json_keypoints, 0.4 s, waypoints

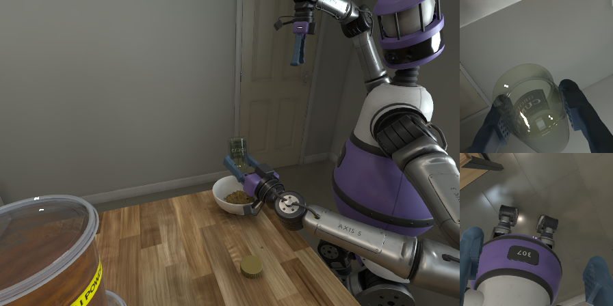R 376 9 384, 0 0 -100, 0 -100 0, 100. L 443 398 150, 84 -52 17, 51 85 11, 47. Camera 224 938 451, 37 -82 -43, -91 -41 1
{"right": {"points": [376.5, 8.7, 504.4, 376.4, 68.7, 384.4, 376.6, -51.3, 384.4]}, "left": {"points": [343.1, 461.0, 129.6, 460.4, 426.6, 153.5, 426.4, 369.9, 146.4]}}

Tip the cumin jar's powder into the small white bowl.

{"done": true}
